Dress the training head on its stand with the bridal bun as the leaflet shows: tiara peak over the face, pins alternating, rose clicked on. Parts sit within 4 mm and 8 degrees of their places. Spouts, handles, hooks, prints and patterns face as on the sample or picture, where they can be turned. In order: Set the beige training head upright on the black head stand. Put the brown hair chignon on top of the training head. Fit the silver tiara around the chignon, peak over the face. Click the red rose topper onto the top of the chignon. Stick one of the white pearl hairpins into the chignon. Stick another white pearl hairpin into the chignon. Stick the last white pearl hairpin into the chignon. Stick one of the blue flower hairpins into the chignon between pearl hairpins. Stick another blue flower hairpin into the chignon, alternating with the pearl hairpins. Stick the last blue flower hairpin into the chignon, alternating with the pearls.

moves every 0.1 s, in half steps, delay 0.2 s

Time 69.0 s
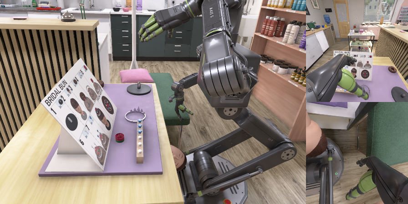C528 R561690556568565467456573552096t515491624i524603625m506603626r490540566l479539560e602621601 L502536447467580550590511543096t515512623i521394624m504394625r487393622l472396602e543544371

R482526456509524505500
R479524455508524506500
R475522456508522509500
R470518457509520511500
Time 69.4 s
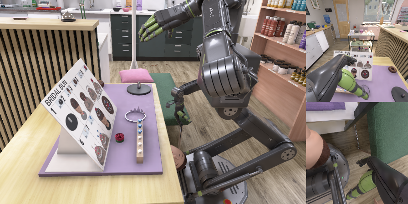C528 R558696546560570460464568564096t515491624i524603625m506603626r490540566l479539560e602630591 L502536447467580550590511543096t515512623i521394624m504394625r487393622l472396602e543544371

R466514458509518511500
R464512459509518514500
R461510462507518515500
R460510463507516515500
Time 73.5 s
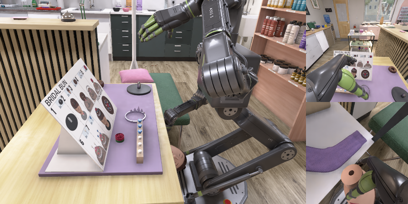C528 R517713509498590456468541585096t515491624i524603625m506603626r490540566l479539560e584650558 L502536447467580550590511543096t515512623i521394624m504394625r487393622l472396602e543544371

R496508495e482500507
R496508495e485500507
hold
hold
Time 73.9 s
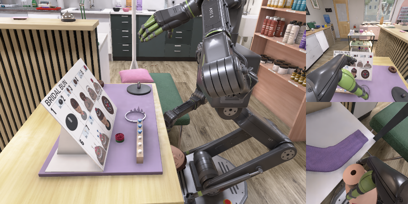C528 R516714508498590456468541585096t515491624i524603625m506603626r490540566l479539560e581650559 L502536447467580550590511543096t515512623i521394624m504394625r487393622l472396602e543544371

hold
Rt500506500i500496500m500496499
hold
Rt500505500i500496500m500495500
Rt500505500i500496500m500494501
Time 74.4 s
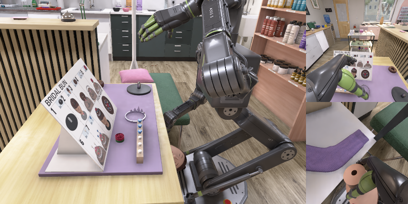C528 R516715508498590456468541585091t515494624i524600626m506601625r490540566l479539560e580650559 L502536447467580550590511543096t515512623i521394624m504394625r487393622l472396602e543544371

Rt500506500i500495500m500494500
Rt500506500m500495500
Rt500506500i500496500m500495500
Rt500506500i500496500m500495500
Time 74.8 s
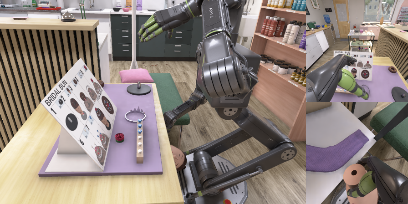C528 R516715508498590456468541585078t515501624i524594626m506594625r490540566l479539560e580650559 L502536447467580550590511543096t515512623i521394624m504394625r487393622l472396602e543544371

Rt500505500i500496500m500495500
Rt500501500i500500499m500495500
Rt500509500i500497500m500496500l500500499
Rt501525498i499489501m500489499r500500498l500500498
Rt502541493i499480500m500482497r500500497l500500497
Rt503543491i499478500m500479496
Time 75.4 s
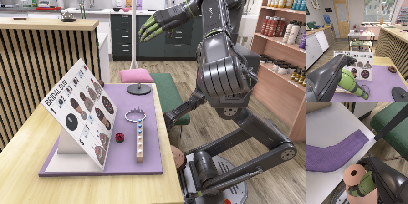C528 R516715508498590456468541585070t515505624i524592625m506589625r490540566l479539560e580650559 L502536447467580550590511543096t515512623i521394624m504394625r487393622l472396602e543544371

Rt503543490i498476498m500477495r500500497l501500497
Rr500500497
Rl501501498
Rr500500497l500500498
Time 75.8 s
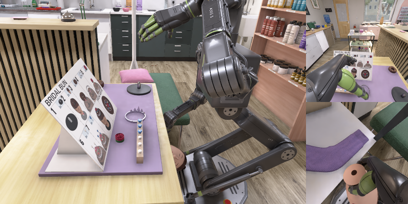C528 R516715508498590456468541585066t516509625i524591626m506589625r490540563l479540557e580650559 L502536447467580550590511543096t515512623i521394624m504394625r487393622l472396602e543544371

hold
R501498502r500501497l500500498
R506494501500500503500
R510490500499498508500
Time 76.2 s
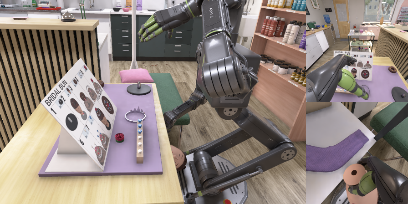C528 R516715508498590456468541585066t516509625i524590625m506589625r490540559l479540554e580650559 L502536447467580550590511543096t515512623i521394624m504394625r487393622l472396602e543544371

R516486500499496511500r499501498l500501498
R521482501496494514500
R524478501494492515500
R524478501493492516500t501542490r500502499l500501499
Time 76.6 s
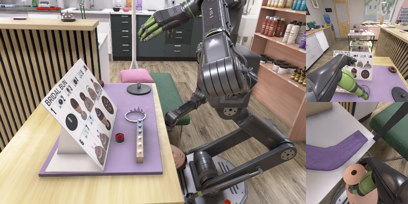C528 R518713508495590456465540585066t516509625i524591625m506589625r490541557l479540552e583650561 L502536447467580550590511543096t515512623i521394624m504394625r487393622l472396602e543544371

R523482499493490516500
R520484502491488515500
R518484503493486514500
R517486502493486514500
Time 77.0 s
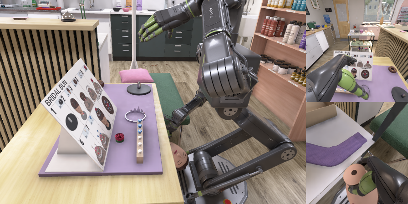C528 R523709508487586451455539580066t516509625i524591625m506589625r490543556l478542551e591647567 L502536447467580550590511543096t515512623i521394624m504394625r487393622l472396602e543544371

R514486501492486512500
R513488503492486512500e506482539
R511490504492484512500
R511490504492484512500
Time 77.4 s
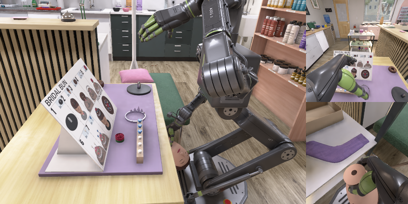C528 R527706508485582444444539573066t515509625i523591625m505589625r490543555l478542550e595643574 L502536447467580550590511543096t515512623i521394624m504394625r487393622l472396602e543544371

R510490502493484511500
R508490504493484511500
R507492505493482511500
R505492503493482511500
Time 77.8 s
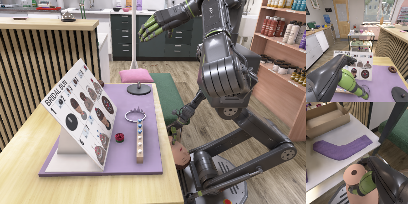C528 R530705508486577438433539563066t516509625i523591625m505588625r490543555l478542550e596639582 L502536447467580550590511543096t515512623i521394624m504394625r487393622l472396602e543544371

R507492502493482511500
R507492502495482509500
R505494503495482509500
R503494503494482508500
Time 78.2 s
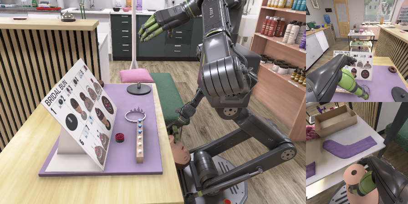C528 R531703508489572432423538552066t516509625i523591625m505588625r490543555l478542550e595635588 L502536447467580550590511543096t515512623i521394624m504394625r487393622l472396602e543544371

R503494503494482508500t500542490
R503494503495482509500
R501496502495482509500
R500496503494482508500
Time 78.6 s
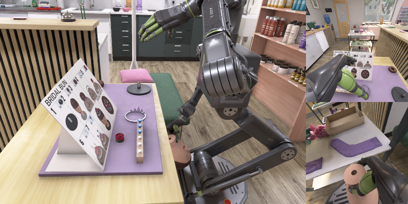C528 R533702508496568427415536539066t516509625i523591625m505588625r490543555l478542550e593632593 L502536447467580550590511543096t515512623i521394624m504394625r487393622l472396602e543544371

R500494503494484508500
R500496503496486508500
R498496501498490507500t498542490i500476499m501478496
hold
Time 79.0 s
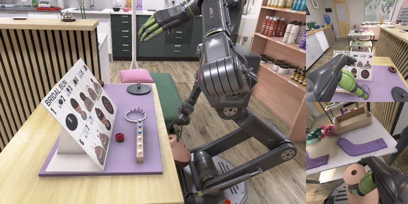C528 R534701508502564424410534526066t516509625i523591625m505588625r490543555l478542550e590629597 L502536447467580550590511543096t515512623i521394624m504394625r487393622l472396602e543544371

R497496500501498504500
hold
hold
R497494500
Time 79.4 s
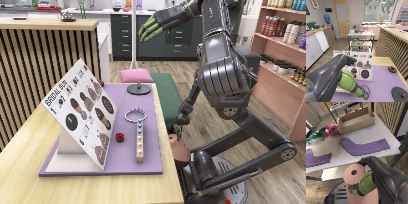C528 R535701508505564423408533521066t516509625i523591626m505588625r490543555l478542550e588628599 L502536447467580550590511543096t515512623i521394624m504394625r487393622l472396602e543544371

R497490500498500504500
R496484501498502504500
R496480501498502504500e505494503
R496474498497504505500e508494504
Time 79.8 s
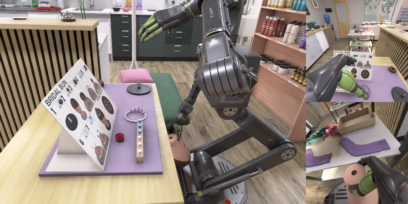C528 R534701508505564423408533521066t515509625i523591626m505589625r490543555l478542550e588628599 L502536447467580550590511543096t515512623i521394624m504394625r487393622l472396602e543544371

R496472498497506505500t506541490i498477498m500476495
R499472498497508505500t512540491m500474495
R499474498498510504500
R499478498498512504500t515541491m499475495
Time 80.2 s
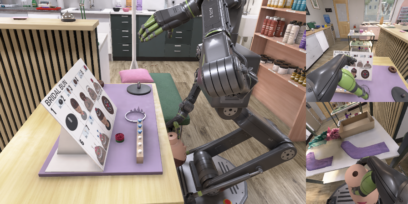C528 R533696508501563422407530523065t504510623i525590626m507590626r490543555l478542550e590627600 L502536447467580550590511543096t515512623i521394624m504394625r487393622l472396602e543545371

R497480500499512506500
R500486500499514506500t514541490i497477498
R500490500501514504500
R500492500501512504500
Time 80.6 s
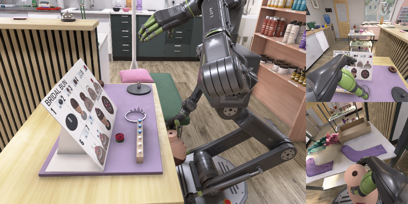C528 R533692508492562422408526531065t510509624i525590626m507589626r490543555l478542550e597627597 L502536447467580550590511543096t515512623i521394624m504394625r487393622l472396602e543544371

R497492500501510504500
R500496500503508503500
R500496500501506502500
hold
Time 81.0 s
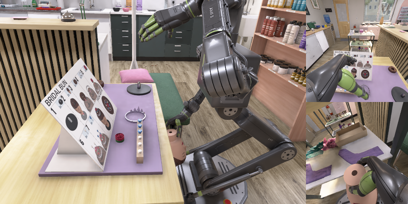C528 R532691508482562423411522539065t514509624i524590626m506589626r490543555l478542550e605628592 L502536447467580550590511543096t515512623i521394624m504394625r487393622l472396602e543544371

hold
hold
hold
Rt509542490i497476498m499476495
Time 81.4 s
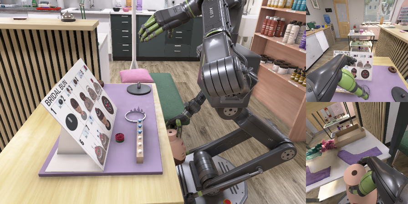C528 R532691508479562425412521542065t514509624i524590625m506589626r490543555l478542550e607629590 L502536447467580550590511543096t515512623i521394624m504394625r487393622l472396602e543544371

R497498503 B499500500
R493498501 B498500500
R490496500 B496500500
R490496500 B495500500
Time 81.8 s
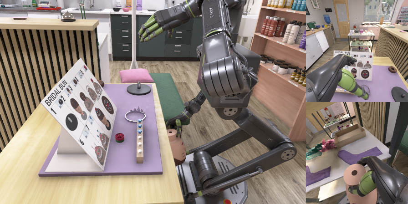C528 R532691508479562425412521542065t516509624i523591625m505589625r490543555l478542550e607629590 L502536447467580550590511543096t515512623i521394624m504394625r487393622l472396602e543544371

R487496500t505542489m501478495 B493500500
R484496500 B492500500
R480496501 B490500500
R477496501 B489500500
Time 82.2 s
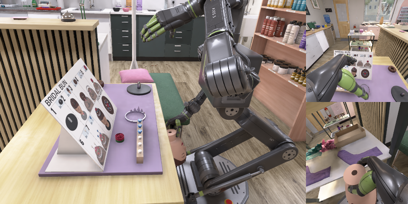C528 R532691508479562425412521542065t517509625i523591625m505588625r490543555l478542550e607630590 L504536447467580550590511543096t515512623i521394624m504394625r487393622l472396602e545544372

R473496499 B488500500
R473496499e468508505 B487500500
R472496500e468508505 B486500501
R469494500499500498500e468508503 B485500501
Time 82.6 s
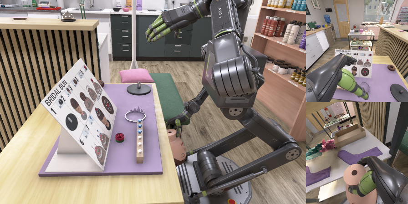C528 R532691508479562424411521541065t516509624i523590625m505588625r490543555l478542550e607632591 L509536447467580550590511543096t515512623i521394624m504394625r487393622l472396602e550544372

R466494499t505542489e468508503 B485500500
R466496499e467508501 B484500500
R466496499e467508501 B484500500
R466496499e467506501 B483500500
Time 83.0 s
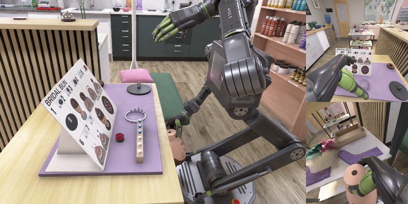C528 R531691508480562424411521541065t516509624i523590625m505588625r490543555l478542550e607634591 L515536448467580550590511543096t515512623i521394624m504394625r487393622l472396602e556544372

R466496499e466506499 B483500500
R466496499e466506499 B483500500
R466494499e467506498 B484500500
R466494499e469504497 B484500500
